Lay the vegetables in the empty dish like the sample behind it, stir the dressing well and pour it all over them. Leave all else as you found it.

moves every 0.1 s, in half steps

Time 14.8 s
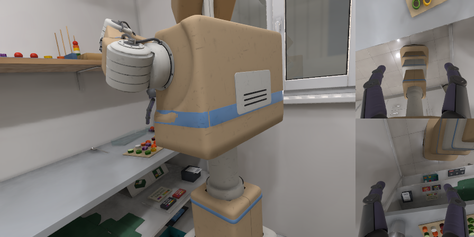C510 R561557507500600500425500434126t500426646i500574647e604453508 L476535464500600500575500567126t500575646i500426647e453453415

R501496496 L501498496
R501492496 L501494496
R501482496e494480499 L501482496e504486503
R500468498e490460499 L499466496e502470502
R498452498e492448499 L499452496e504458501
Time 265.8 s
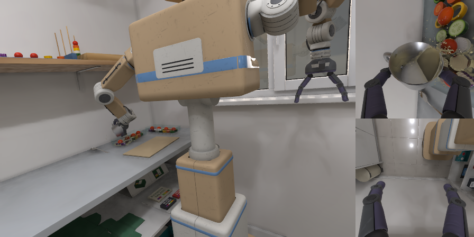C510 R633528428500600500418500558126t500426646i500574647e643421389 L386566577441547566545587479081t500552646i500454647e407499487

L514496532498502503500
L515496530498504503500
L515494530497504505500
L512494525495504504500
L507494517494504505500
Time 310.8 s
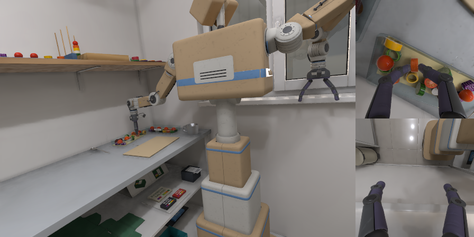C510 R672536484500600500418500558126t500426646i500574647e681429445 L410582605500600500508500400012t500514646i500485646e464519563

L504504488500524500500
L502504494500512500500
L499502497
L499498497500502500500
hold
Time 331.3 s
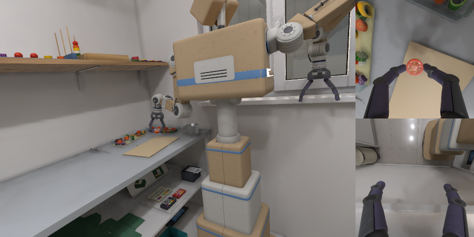C510 R673537484500600500418500558126t500426646i500574647e681429445 L454577576482596519598520492033t500525646i500475647e503537516

L501500498
hold
hold
hold
hold
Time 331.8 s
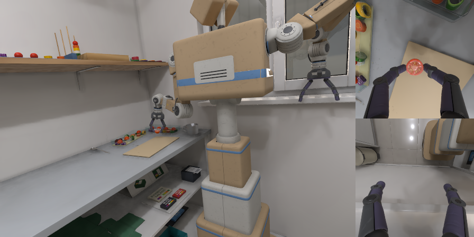C510 R673536484500600500418500558126t500426646i500574647e681429445 L454577576483597520598519491033t500525646i500475647e503537516

hold
L494500501
hold
hold
hold
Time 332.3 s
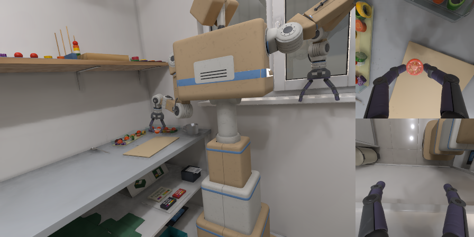C510 R673536484500600500418500558126t500426646i500574647e681429445 L454577576483597519598519491033t500525646i500475647e503537516

L498508499
L498518499
L498528499
L498534499
L498530499
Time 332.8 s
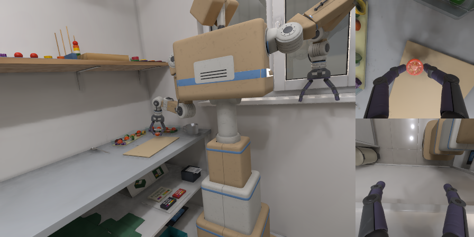C510 R673536484500600500418500558126t500426646i500574647e681429445 L454583576483597520598519491033t500525646i500475647e508538520

L498520499
L497512498
hold
hold
hold
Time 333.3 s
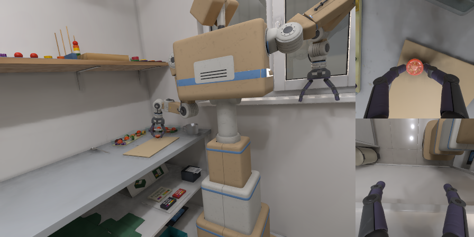C510 R673536484500600500418500558126t500426646i500574647e681429445 L454586576483597520598519491033t500525646i500475647e512538523

L497496505486500503500
L498498506473500503500
L499504494474500502500
hold
hold
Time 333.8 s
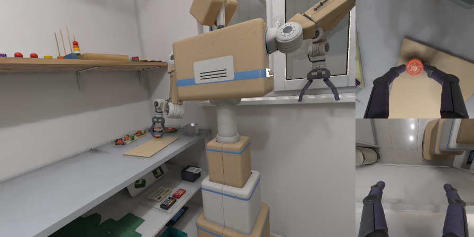C510 R672536484500600500418500558126t500426646i500574647e681429445 L453586576481598506597520489033t500525646i500475647e492535515

hold
hold
hold
Lt500499500i500503499
L498498499t500501500i500501500
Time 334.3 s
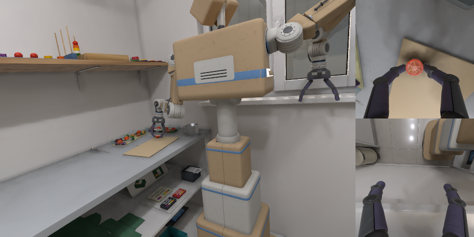C510 R673536484500600500418500558126t500426646i500574647e681429445 L454586576481598506597519489033t500525646i500475647e493536515

Lt500502500i500498500
Lt500504500i500495500
Lt500505500i500494500
Lt500506500
Lt500505500
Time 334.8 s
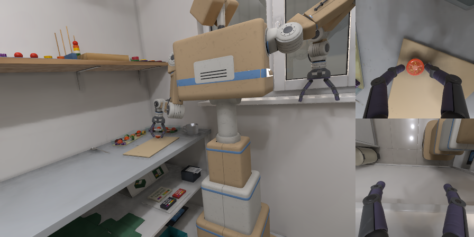C510 R673536484500600500418500558126t500426646i500574647e681429445 L454586576481598506597520489044t500530646i500470647e492536515

Lt500504500
L498496499
L498494499
L498480499t500500501
L498460499t500498500
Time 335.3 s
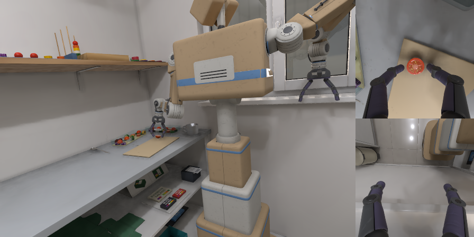C510 R673536484500600500418500558126t500426646i500574647e681429445 L454584576481598506597519489048t500534646i500469647e491535514

L482444505503492499500
L456440514504474498500
L424450525508454496500
L397476536511440495500
L380492543513430495500
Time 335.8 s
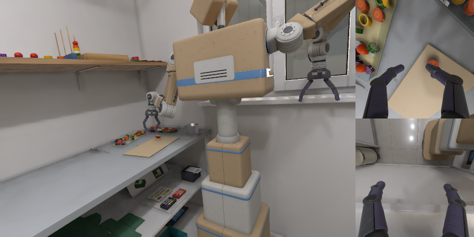C510 R673536484500600500418500558126t500426646i500574647e681429445 L440572581482598506597517518046t500532646i500469647e480534524

L377498544513426495500
L378498542512426496500
L375498540512424496500
L375498540513426499500
L378498540513426499500
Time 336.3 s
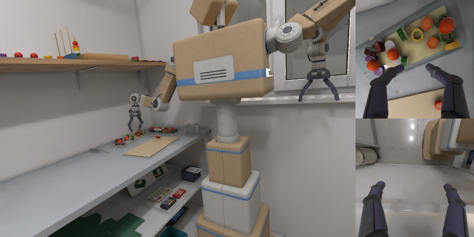C510 R672536484500600500418500558126t500426646i500574647e681429445 L408573593484599505565507575046t500532646i500469647e468526553

L394498534510434500500
L421498526508450498500
L451498515504470501500
L477496506
L493496500501496503500
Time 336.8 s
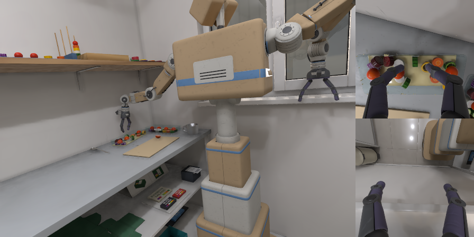C510 R672536484500600500418500558126t500426646i500574647e681429445 L391573599484599505533500595046t500532646i500469647e458509569

hold
L499498497
hold
hold
hold
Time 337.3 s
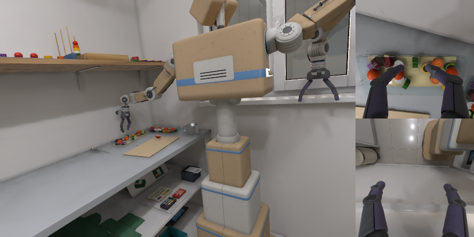C510 R672536484500600500418500558126t500426646i500574647e681429445 L390573599483598505532501595046t500532646i500469647e458509569

hold
L502494497
L503494495
hold
hold
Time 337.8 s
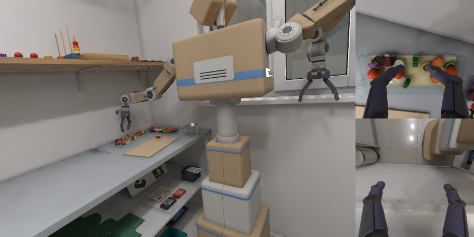C510 R672536484500600500418500558126t500426646i500574647e681429445 L391573599483598505532501595046t500532646i500469647e458510569

hold
L501514498500502500500t500489500i500512500
L503530499500504500500t500488500
L503538499t500499500i500503500
L501536498t500496499i500506498
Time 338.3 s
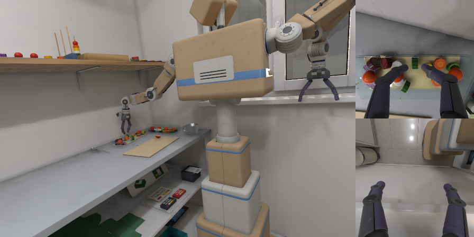C510 R672536484500600500418500558126t500426646i500574647e681429445 L391578599484599505534501594028t500523646i500478647e459510569

L501526498t500498500i500503499
L501516498502502501500t500494499i500506499
L499508497
Lt500501501i500498501
Lt500498500i500502500
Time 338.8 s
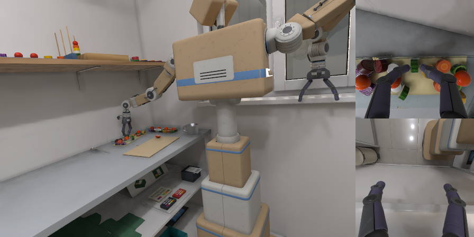C510 R672536484500600500418500558126t500426646i500574647e681429445 L391583599484598506535500594020t500519645i500482646e458510570

Lt500501501i500498501
hold
Lt500501500
Lt500495500i500504500
hold
